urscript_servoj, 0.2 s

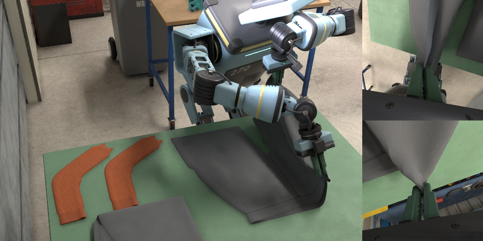R joints 131 30 -102 76 77 -63 67, 722 -192 113, 52 2 -85, 23 96 17, 6. L joints 146 -6 -86 83 124 -105 79, 364 -80 230, -16 19 -97, -23 -96 -15, 4. Torso joints 349. Base. Camera 1405 -1120 1091, -69 42 -59, 52 85 0
servoj([2.2924, 0.5230, -1.7787, 1.3253, 1.3444, -1.1007, 1.1751]) # right
rq_move(241) # right
servoj([2.5417, -0.1087, -1.5028, 1.4413, 2.1574, -1.8257, 1.3867]) # left
rq_move(246) # left
set_torso([0.349])
set_base([0.000, 0.000, 0.0000])

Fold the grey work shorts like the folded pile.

servoj([2.2917, 0.5244, -1.7785, 1.3259, 1.3434, -1.0989, 1.1753]) # right
rq_move(240) # right
servoj([2.5421, -0.1112, -1.5032, 1.4379, 2.1584, -1.8279, 1.3859]) # left
rq_move(255) # left
set_base([-0.007, -0.029, 0.0000])
